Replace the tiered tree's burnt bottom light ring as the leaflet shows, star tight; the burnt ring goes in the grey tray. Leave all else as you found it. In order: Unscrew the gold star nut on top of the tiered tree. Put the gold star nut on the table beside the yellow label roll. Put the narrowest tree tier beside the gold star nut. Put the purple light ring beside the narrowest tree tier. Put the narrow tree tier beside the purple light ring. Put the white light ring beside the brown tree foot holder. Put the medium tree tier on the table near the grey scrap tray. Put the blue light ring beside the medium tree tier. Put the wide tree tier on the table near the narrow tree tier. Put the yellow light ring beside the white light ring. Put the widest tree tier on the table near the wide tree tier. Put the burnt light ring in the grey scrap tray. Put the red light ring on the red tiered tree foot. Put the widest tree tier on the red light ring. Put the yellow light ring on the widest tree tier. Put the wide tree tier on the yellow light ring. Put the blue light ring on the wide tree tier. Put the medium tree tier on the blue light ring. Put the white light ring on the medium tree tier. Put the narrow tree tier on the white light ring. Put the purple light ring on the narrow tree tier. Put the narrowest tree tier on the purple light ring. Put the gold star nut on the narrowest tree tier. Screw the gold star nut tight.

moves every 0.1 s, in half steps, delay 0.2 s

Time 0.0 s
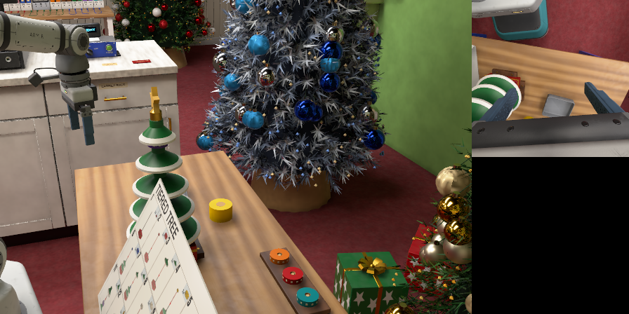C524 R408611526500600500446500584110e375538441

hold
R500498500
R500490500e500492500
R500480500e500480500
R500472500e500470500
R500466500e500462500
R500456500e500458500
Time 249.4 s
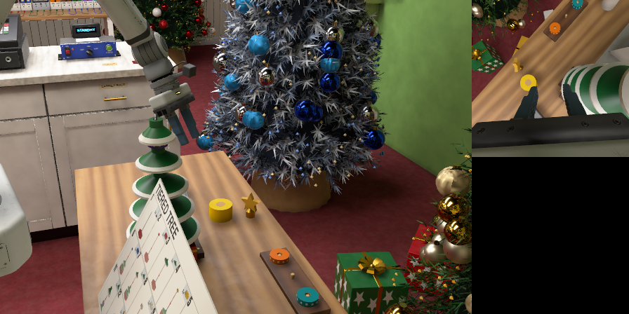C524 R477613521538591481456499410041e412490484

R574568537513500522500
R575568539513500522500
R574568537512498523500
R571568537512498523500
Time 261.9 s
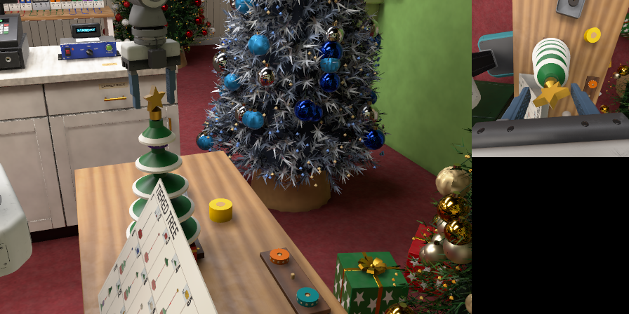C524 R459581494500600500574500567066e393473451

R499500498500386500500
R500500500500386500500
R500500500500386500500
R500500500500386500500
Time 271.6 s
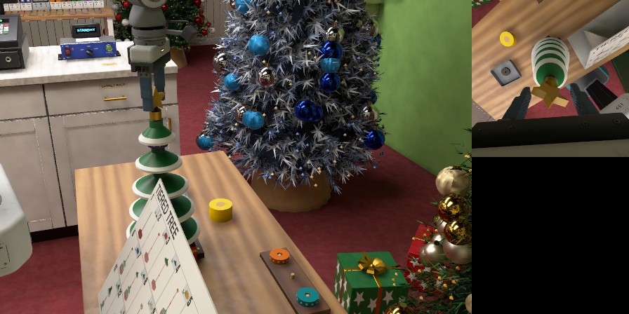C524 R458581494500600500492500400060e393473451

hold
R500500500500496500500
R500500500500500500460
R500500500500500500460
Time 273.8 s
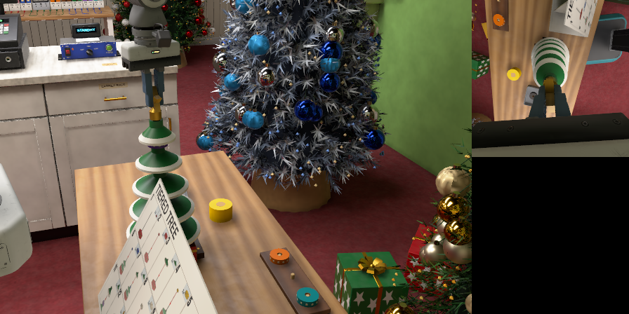C524 R459581495500600500406500466012e393473451

R499500498498614501500
R499500498498614501500
R498500497498614501500
R498500497498614501500
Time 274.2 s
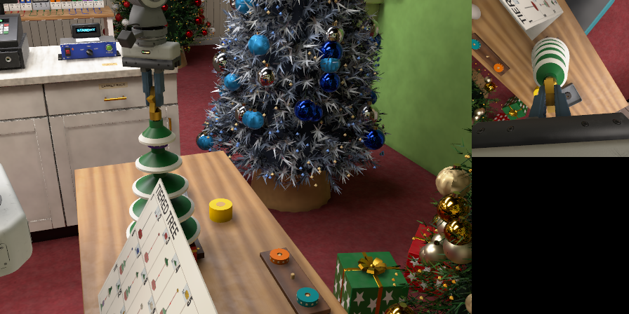C524 R459581495501600500411500545012e393473451

R496500498498614501500
R496500498498614501500
R497500499499614503500
R497500499499614503500
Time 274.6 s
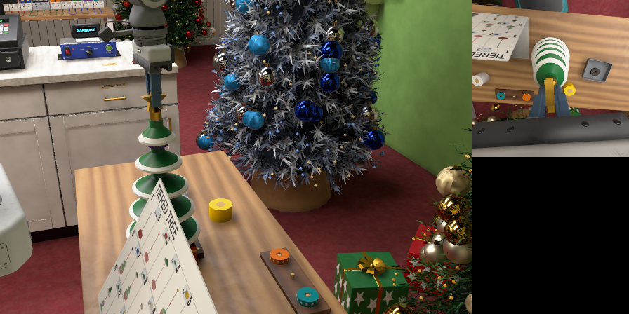C524 R459581495501600500463500593012e393473451

R497500499501614502500
R497500499501614502500
R497500499501614502500
R497500499501614502500
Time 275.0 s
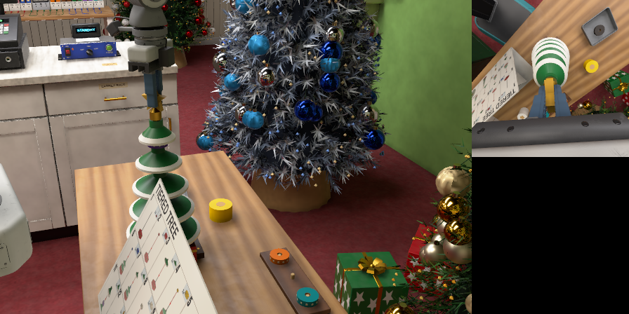C524 R459581494500600500552500586012e393473451

R497500499501614502500
R497498499501614502500
R497498499501614502500
R498498501501614502500
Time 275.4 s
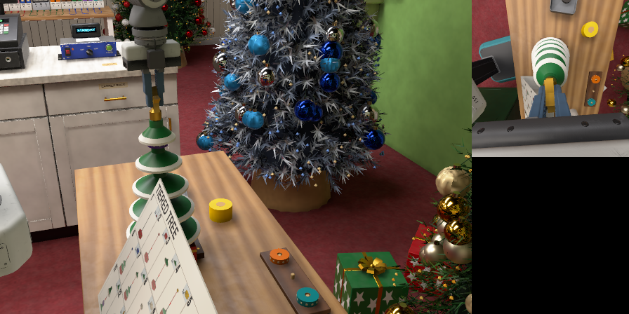C524 R459581494500600500598500521012e393473451

R498498501501614502500
R498498501501606502500
R498498501501568502500
R500498500500528500500
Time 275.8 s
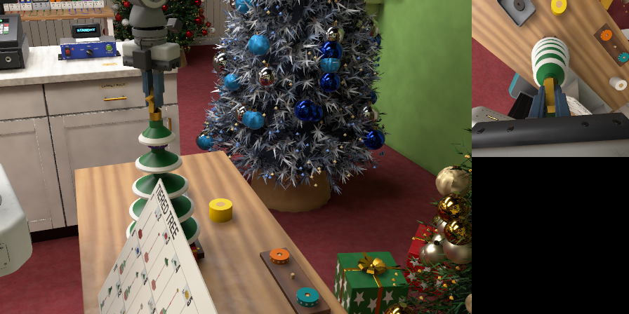C524 R459581494500600500588500452012e393473451

hold
hold
R500498500500500500531
hold
hold
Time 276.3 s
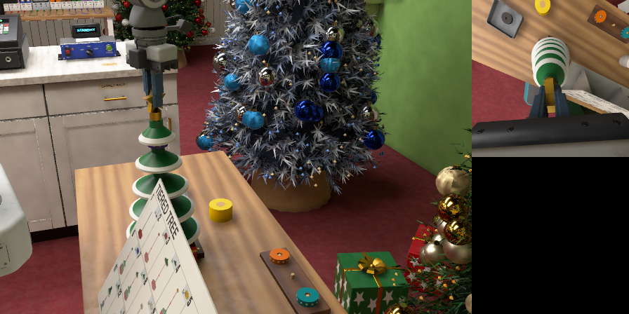C524 R459581494500600500575500434012e393473451

hold
hold
hold
R500500500500492500523
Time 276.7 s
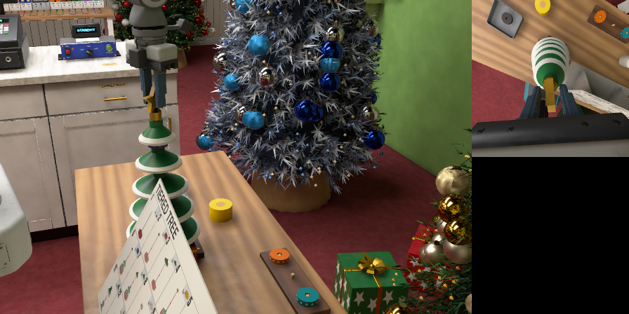C524 R459580494500600500575500434035e393473451

R500500500500454500500
R500500500500412500500
R497500499501390502500
R497500499501386502500
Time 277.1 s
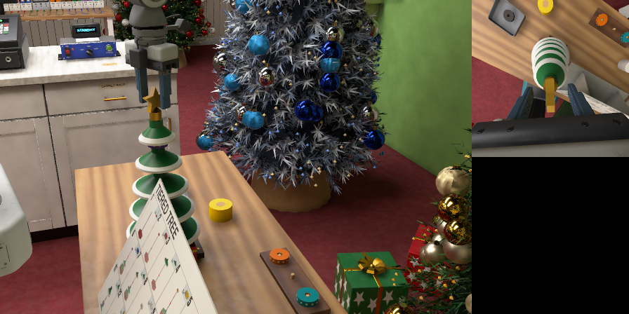C524 R459580494500600500588500452065e393473451

R500500500502386499500
R502500499502386499500
R500500500500386500500
R500500500500386500500
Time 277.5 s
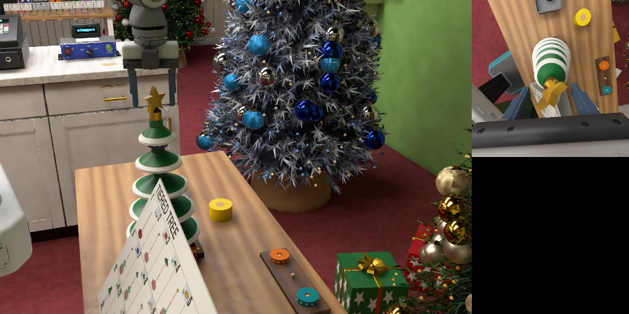C524 R458581494500600500595500531066e393473451

R500500500500386500500
R500498500500388500500
R500498500500388500500
R500500500500386500500
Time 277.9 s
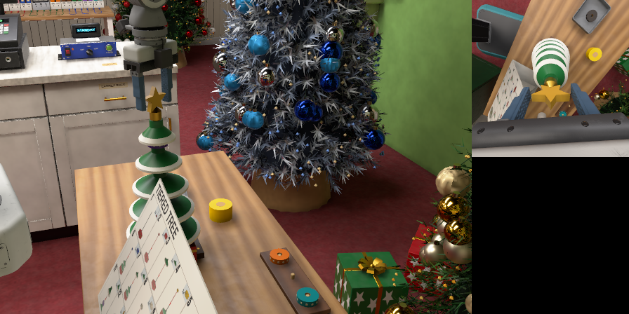C524 R458581494500600500542500591066e393473451

R500500500500386500500
R500500500500386500500
R500500500500386500500
R500500500500386500500
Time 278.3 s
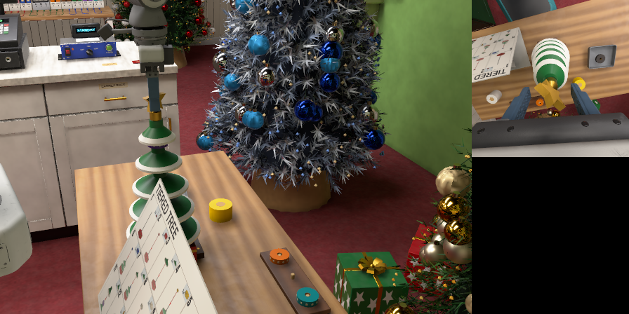C524 R458581494500600500472500596066e393473451

R500500500500386500500
R500500500500386500500
R500500500500386500500
R499500498500386500500
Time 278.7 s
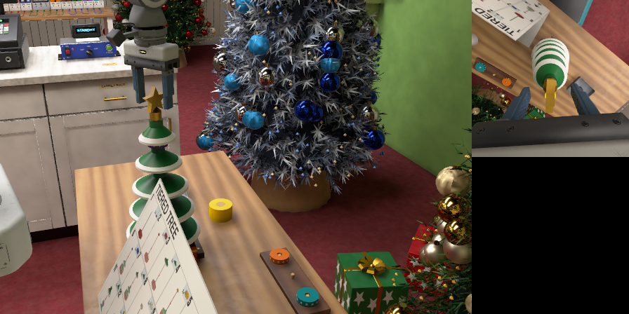C524 R459581494500600500406500535066e393473451

R499500498502386499500
R500498500502386499500
R500498500500386500500
R500500500500386500500
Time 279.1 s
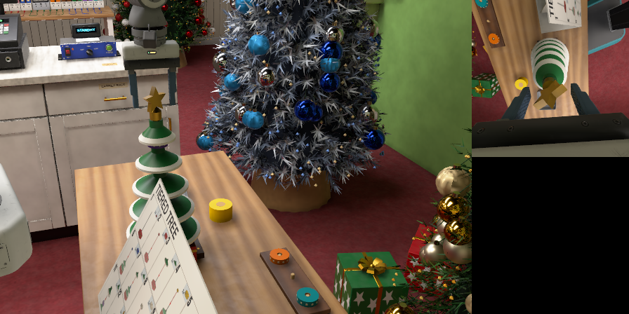C524 R458581494500600500411501455066e393473451

R500500500500388500500
R500500500500388500480
R500500500500386500500
R500500500500392500500
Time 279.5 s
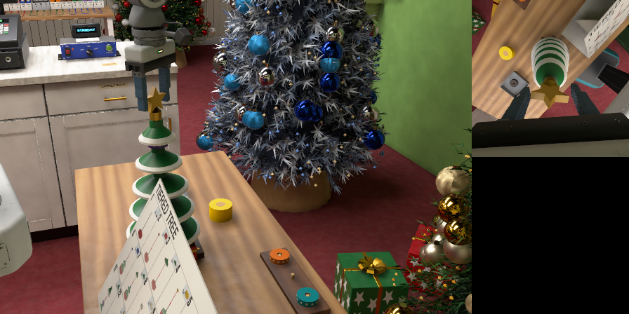C524 R458581494500600500471500404066e393473451

R500498500502432499500
R500498500502474499500
R500500500500496500500
R500500500500500500460
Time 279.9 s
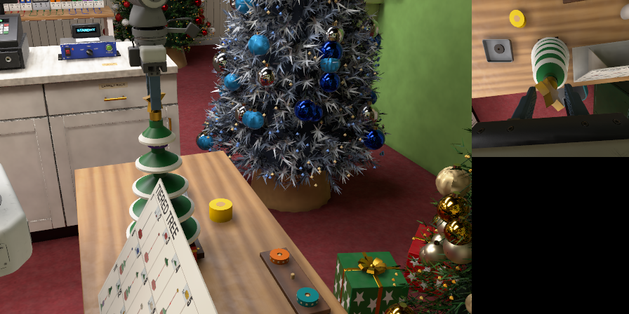C524 R459581494500600500530500405046e393473451

R500500500500500500460
R499500498500500500460
R500500500500500500460
R500500500500502500467
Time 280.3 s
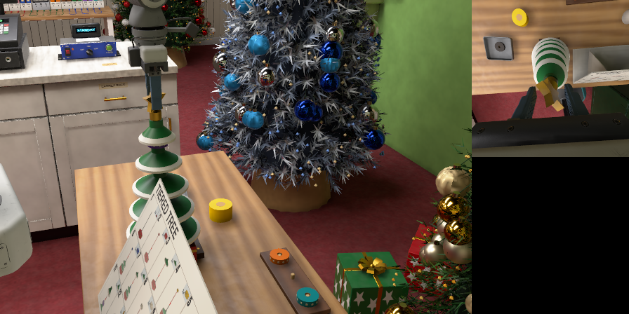C524 R459581494500600500532500405043e393473451

hold
R500500500500500500500
hold
hold
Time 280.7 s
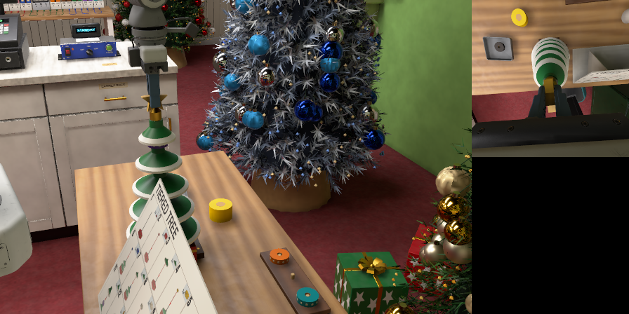C524 R459581494500600500532500405012e393473451

hold
R500500500500546500500
R500500500500592500500
R500500500500612500500
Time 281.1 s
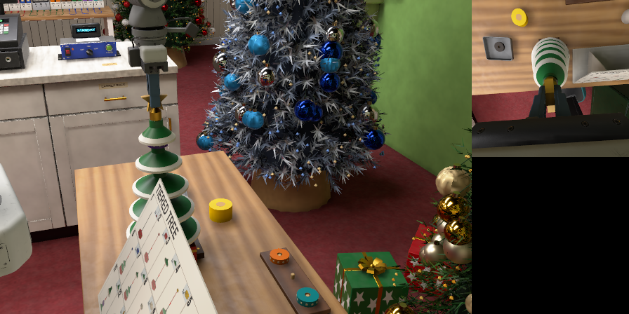C524 R459581494500600500529500404012e393473451

R500500500500612500500
R499500498500614500500
R499498498500614500500
R499498498500614500500
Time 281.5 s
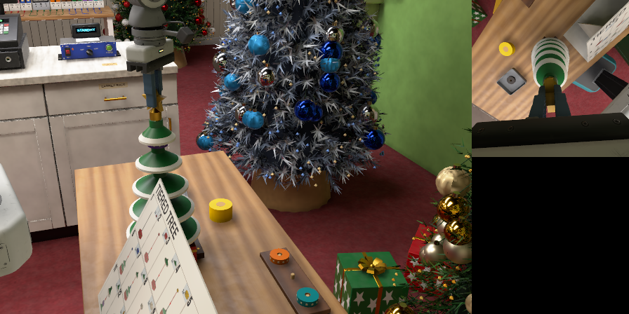C524 R459581495500600500444500417012e393473451

R499498498500614500500
R499498498500614500500
R499498498500614500500
R499498498500614500500
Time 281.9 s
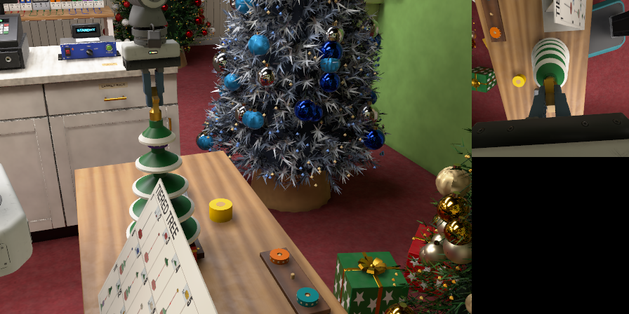C524 R459581495501600500403501475012e393473451

R499498498500614500500
R499498498500614500500
R498498497500614500500
R496498498500614500500
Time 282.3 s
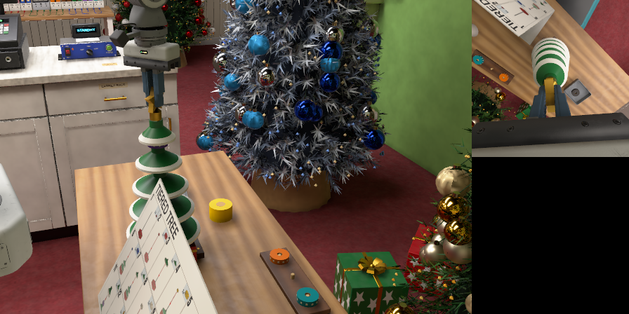C524 R459581495501600500416501554012e393473451

R497498499500614500500
R497498499500614500500
R499498498501614502500
R497498499500614500500
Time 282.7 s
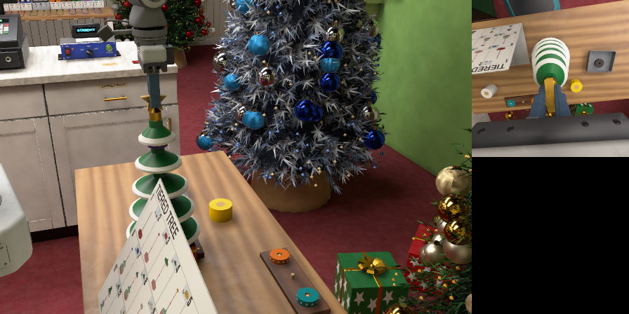C524 R459581494500600500482500598012e393473451

R497498499500614500500
R497498499500614500500
R497498499500614500500
R497498499500614500500
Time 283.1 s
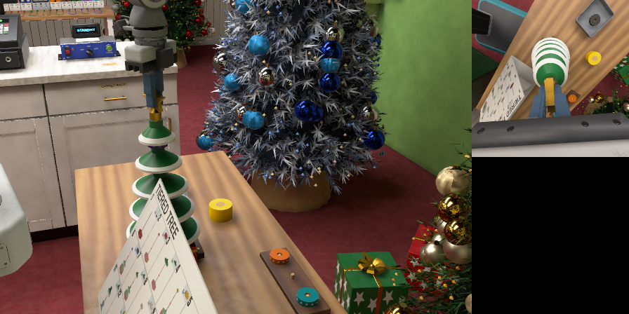C524 R459581494500600500568500574012e393473451

R497498499500614500500
R498498501501614502500
R498498501501614502500
R498498501500614500500
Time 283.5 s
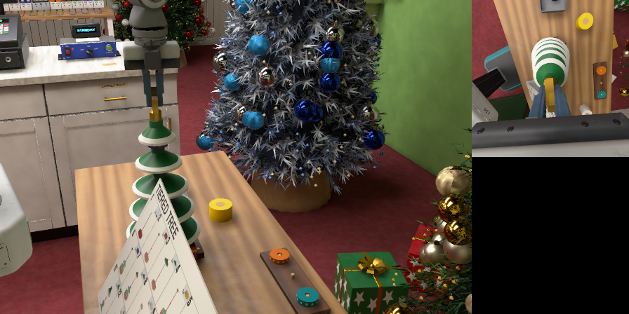C524 R459581494500600500599500511012e393473451

R498498501500608500500
R498498501500570500500
hold
hold
